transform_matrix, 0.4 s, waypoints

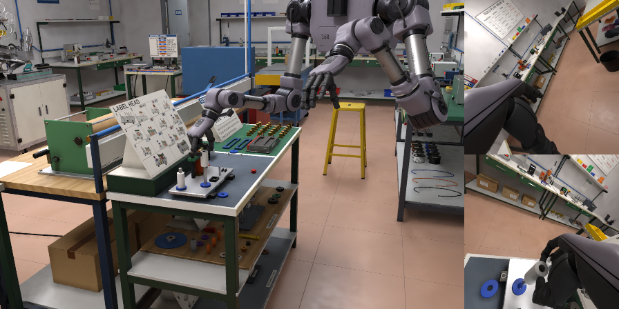R 513 -255 950, -3 8 -100, 100 5 -2, 12, tips 15 28 108, 22 65 109, 5 45 63, -12 42 56, -28 40 51. L 438 231 1196, 13 16 -98, -99 11 -12, 96, tips 15 12 123, 26 -105 124, 5 -106 125, -16 -106 122, -40 -102 103. Base. Camera 1345 1000 1424, -58 -76 -30, -79 62 -2
right matrix: -0.045 0.999 -0.027 0.513 0.996 0.046 0.075 -0.255 0.076 -0.024 -0.997 0.950; gripper: 0.012; thumb: 0.015 0.028 0.108; index: 0.022 0.065 0.109; middle: 0.005 0.045 0.063; ring: -0.012 0.042 0.056; little: -0.028 0.040 0.051
left matrix: -0.086 -0.987 0.134 0.438 -0.981 0.107 0.162 0.231 -0.174 -0.117 -0.978 1.196; gripper: 0.096; thumb: 0.015 0.012 0.123; index: 0.026 -0.105 0.124; middle: 0.005 -0.106 0.125; ring: -0.016 -0.106 0.122; little: -0.040 -0.102 0.103
base: 0.000 0.000 0.000

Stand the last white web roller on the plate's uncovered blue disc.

right matrix: -0.045 0.999 -0.027 0.513 0.996 0.046 0.074 -0.255 0.075 -0.024 -0.997 0.946; gripper: 0.000; thumb: 0.018 0.036 0.105; index: 0.022 0.057 0.106; middle: 0.005 0.045 0.062; ring: -0.012 0.043 0.056; little: -0.028 0.041 0.050
left matrix: -0.086 -0.987 0.134 0.438 -0.981 0.107 0.161 0.231 -0.174 -0.117 -0.978 1.196
